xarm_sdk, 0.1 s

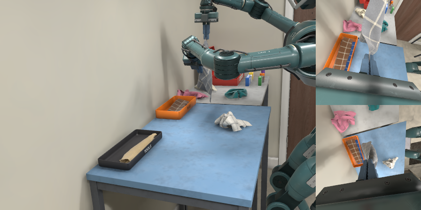R 532 -152 386, 4 -1 -100, -100 -1 -4, 2. L 530 -10 241, 3 -75 -67, -100 0 -5, 2. Base. Camera 124 1398 499, 40 -87 -28, -92 -40 -7
right.set_servo_cartesian([532.4, -152.2, 386.0, -177.9, -0.6, -89.6])
right.set_gripper_position(14)
left.set_servo_cartesian([530.2, -10.0, 240.9, -175.9, -48.1, -93.0])
left.set_gripper_position(15)
base.move(0.0, 0.0, 0.0)

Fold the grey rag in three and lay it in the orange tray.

right.set_servo_cartesian([535.8, -164.8, 379.3, -175.6, -0.5, -89.6])
right.set_gripper_position(0)
left.set_servo_cartesian([532.8, -0.8, 258.3, -174.4, -39.7, -93.5])
left.set_gripper_position(0)
base.move(0.0, 0.2, 0.0)
